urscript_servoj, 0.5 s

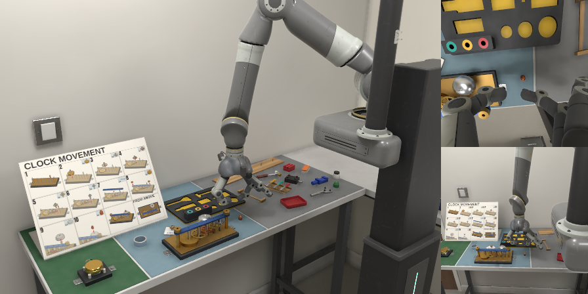R joints -49 48 0 121 -5 13 144, 343 318 940, 0 -1 -100, -11 -99 1, 25, tips 0 -26 158, 30 120 161, 0 22 160, -30 125 157. Torso joints 982. Camera -691 1082 1599, 78 -53 -34, -56 -83 0
servoj([-0.8596, 0.8416, -0.0077, 2.1117, -0.0919, 0.2266, 2.5176])
rq_move(214)
set_thumb([0.000, -0.026, 0.158])
set_index([0.030, 0.120, 0.161])
set_middle([0.000, 0.022, 0.160])
set_ring([-0.030, 0.125, 0.157])
set_torso([0.982])

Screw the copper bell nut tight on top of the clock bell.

servoj([-0.8140, 0.9151, -0.0071, 2.1287, -0.0461, 0.1303, 2.5282])
rq_move(218)
set_thumb([0.000, -0.024, 0.158])
set_index([0.030, 0.123, 0.158])
set_middle([0.000, 0.021, 0.160])
